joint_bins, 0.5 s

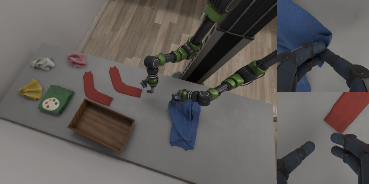R joints 39 -1 115 39 -96 96, 451 -432 951, 19 -18 -97, -64 -77 2, 24, tips 0 -21 146, 12 20 146, -12 20 147. L joints -40 11 85 52 -65 98, 433 -213 887, 13 -36 -93, -31 -90 30, 0, tips 0 4 145, 12 -5 147, -12 -6 147. Torso joints 699. Base. Camera 796 -367 1835, -32 -12 -94, -37 93 1

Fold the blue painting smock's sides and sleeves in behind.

128 128 128 128 128 128 50 128 128 128 128 128 128 128 128 128 127 108 161 104 140 163 1 128 128 128 128 128 128 128 128 128 128 128 128 128
